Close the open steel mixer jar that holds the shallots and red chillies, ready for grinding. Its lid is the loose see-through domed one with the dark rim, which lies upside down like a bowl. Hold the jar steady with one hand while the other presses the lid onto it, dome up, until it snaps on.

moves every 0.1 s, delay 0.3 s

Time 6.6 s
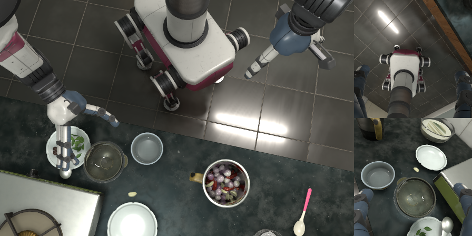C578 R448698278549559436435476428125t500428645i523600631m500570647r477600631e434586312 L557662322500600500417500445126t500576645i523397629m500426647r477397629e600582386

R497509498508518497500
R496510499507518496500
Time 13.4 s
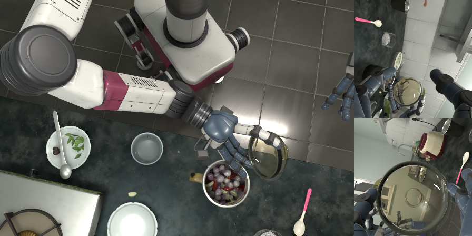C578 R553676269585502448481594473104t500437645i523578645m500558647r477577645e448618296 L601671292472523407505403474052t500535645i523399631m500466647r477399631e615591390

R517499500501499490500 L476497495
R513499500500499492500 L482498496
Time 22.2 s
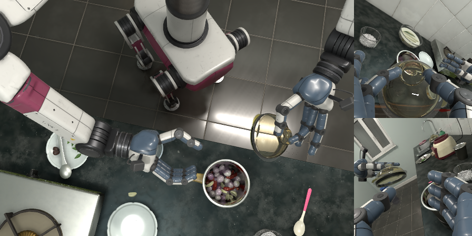C578 R509680264598507482481540411045t500467644i523529646m500530646r477530646e418613309 L563674281450537422418450529032t500524644i523422645m500475646r477422645e590590376

R489508492488496509500 L491499504495509484500e496494502
R489509492488496509500 L491500504494509484500e498494503
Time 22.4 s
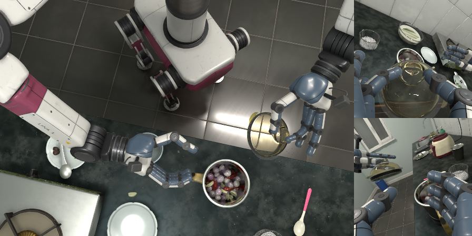C578 R507682263598511484481531407047t500466645i523531646m500531646r477531646e418613309 L561674281449540424415462536032t500524644i523422645m500475646r477422645e589589376

R489508493488496508500 L491500504494509485500e495494502
R490506494490497507500 L492500504496508487500e496495502
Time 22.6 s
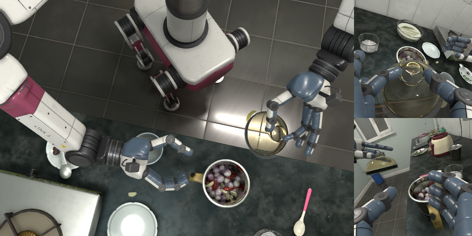C578 R504684261598516485482522404048t500466645i523531646m500532646r477532646e419612308 L559674282449543426414474543032t500524644i523422645m500475646r477422645e588588377

R491505495492498506500 L493500503497506489500e501496503
R494504496494498505500 L495499502497504491500t500479492m500535484e501497502
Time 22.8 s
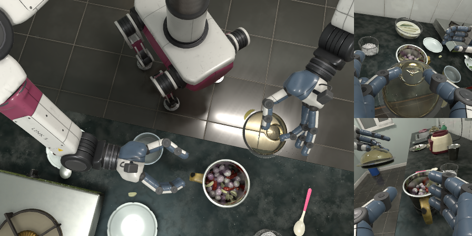C578 R502686259597520487484512402048t500466645i523531646m500532646r477532646e420611308 L557674283450546427415485550032t500524644i523422645m500475646r477422645e588586377

R496503497495498503500 L497499502498503494500t500485495i500502500m500527490r500502500
L498500501499502497500t500491498m500518495
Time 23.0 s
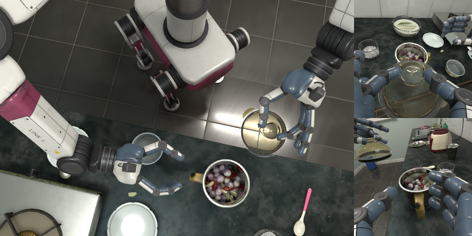C578 R500687258596523487485505401048t500466645i523531646m500532646r477532646e420610308 L556674284450549428416494554032t500524644i523422645m500475646r477422645e587586378

R499501500499500501500
Lt500490497i500499500r500499500
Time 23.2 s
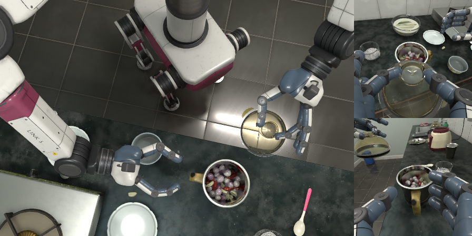C578 R499688258596525488487501401048t500466645i523531646m500532646r477532646e420610308 L555674284451550428417499556032t500525644i523423646m500475646r477423646e587585378

hold
hold
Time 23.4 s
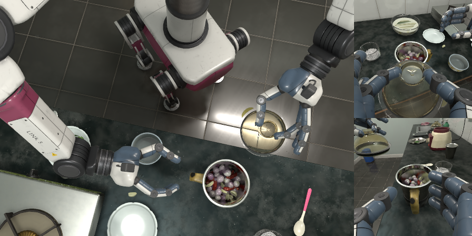C578 R499688257596526487487500401048t500466645i523531646m500532646r477532646e420610308 L555674284451550429418500557033t500525644i523424646m500475646r477424646e587585378

Le517505503
Le537512507
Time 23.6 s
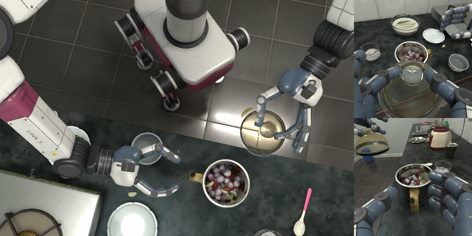C578 R499688258596526487487500401048t500466645i523531646m500532646r477532646e420610308 L555674284451550429418500557033t500526644i523423645m500475646r477423646e587585378

Le545518509
Le543522509
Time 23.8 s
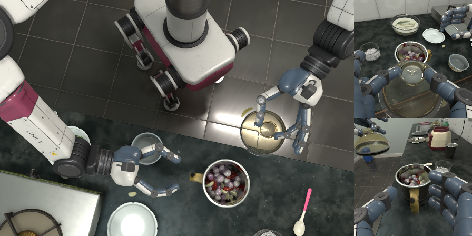C578 R499688257596526487487500401048t500466645i523531646m500532646r477532646e420610308 L555674284451550429418500557033t500526644i523423646m500475646r477423646e589586378

Le539524509
Le534526508
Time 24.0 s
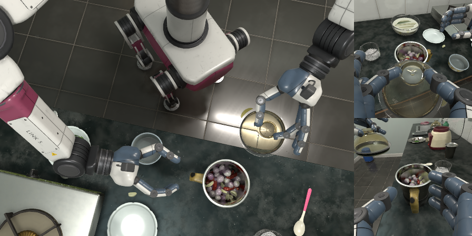C578 R499688258596526487487500401048t500466645i523531646m500532646r477532646e420610308 L555674284451550429417500556033t500526644i523423646m500475646r477423646e599589380

L500500500e526522507
R501506500500500499500 L495502493e512520499
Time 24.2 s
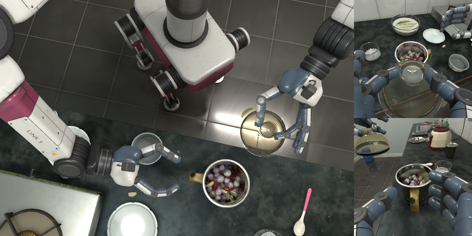C578 R499688258596526487487500401048t500466645i523531646m500532646r477532646e420610308 L555674284451550429417500556033t500526644i523423646m500475646r477423646e607594382

R502514500500501498500 L488503484499500500500e498518490
R503524500500501498500 L481506473498500501500e489524482
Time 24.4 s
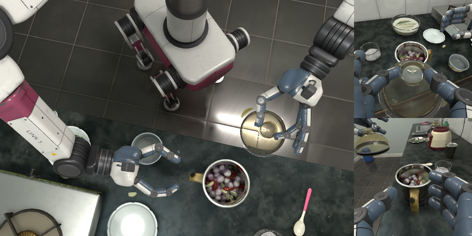C578 R499688258596526487487500401048t500466645i523531646m500532646r477532646e420610308 L555674284451550429417500556033t500526644i523423646m500475646r477423646e612599384

R504530500500501497500 L475508464497500502500e485535477
R506535501500502497500 L471509459496500502500t500487496i500499499m500522493r500499499
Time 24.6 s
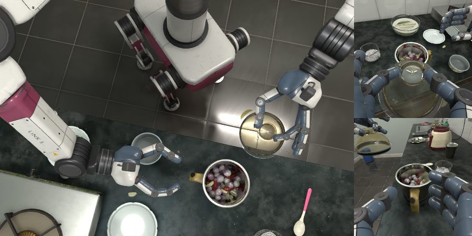C578 R499691258596525487487500401048t500466645i523531646m500532646r477532646e420613307 L553675281451550428417500556033t500526644i523423646m500475646r477423646e612603382

R506537500499502497500 L470510457496500502500t500484494m500526490
R510534499499501498500 L476512463497500501500t500481493m500530488
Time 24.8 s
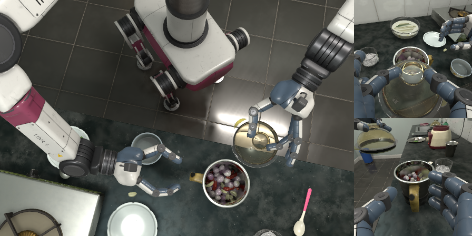C578 R500697258596523487486500401048t500466645i523531646m500532646r477532646e422618305 L548676274450548428418500557033t500526644i523423646m500475646r477423646e610610377

R514530499500501498500e518526491 L485517472t500479492m500533486
R515523498e516522493 L489516480t500477491m500536483
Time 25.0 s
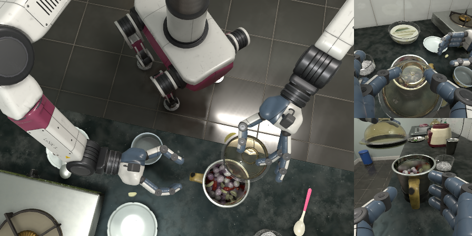C578 R502705258597521485485500401048t500466645i523531646m500532646r477532646e425625303 L541678265449545427418501557032t500525644i523423645m500475646r477423645e607624373

R513517498t500503500i500498500m500498500r500498500 L491515487t500476490m500538482
R511511498t500504499i500499500r500499500 L494513492
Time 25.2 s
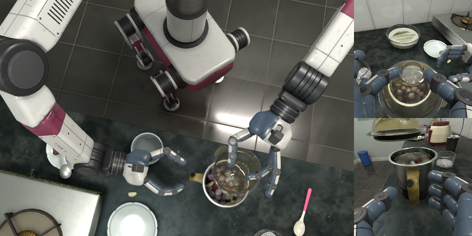C578 R505711257597519485485500401048t500466645i523531646m500532646r477532646e429631300 L538682258449545426418501557032t500525644i523422645m500475646r477422645e603636370

R509508499t500502500 L497511495t500480492i500501501m500532486r500501501
R506506499t500505500i500496500m500495500r500496500 L499508498t500486496i500503501m500524492r500503501
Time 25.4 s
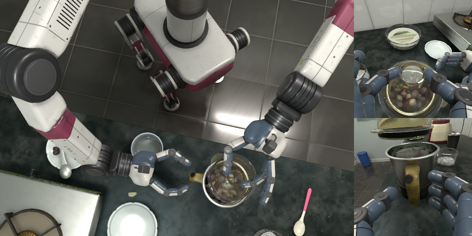C578 R507715257597519485484500401048t500467645i523531646m500532646r477532646e433634299 L536685256449545426418501557032t500525644i523422645m500475646r477422645e599641369

R505504499 L498506499t500490497m500518494
Rt500503500i500496500r500496500 Li500501500r500501500
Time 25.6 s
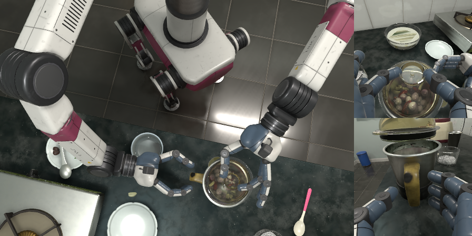C578 R509717257597519485484500401044t500469645i523530646m500530646r477531646e435636299 L535687254449544426418501557032t500525644i523422645m500475646r477422645e597644368

R501501500t500505499r500498500 Li500499500r500499500
Rt500501500
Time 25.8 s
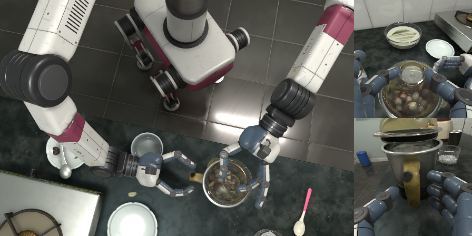C578 R511718257597519484484500401039t500471645i523528646m500528646r477529646e436637298 L535689254449544426418501557032t500525644i523425646m500475647r477425646e596645368

Rr500499500 L500500500
hold
